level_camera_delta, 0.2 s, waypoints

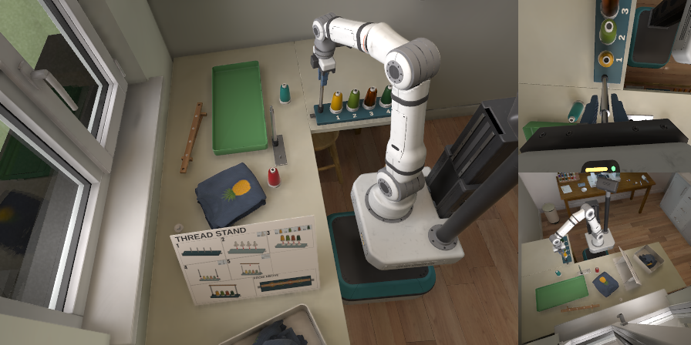R 139 910 937, 0 100 0, 22 0 -97, 24. Base. Camera 1907, -9 85 51, 99 11 0

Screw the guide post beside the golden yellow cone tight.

R500500500500436500500 B500500500
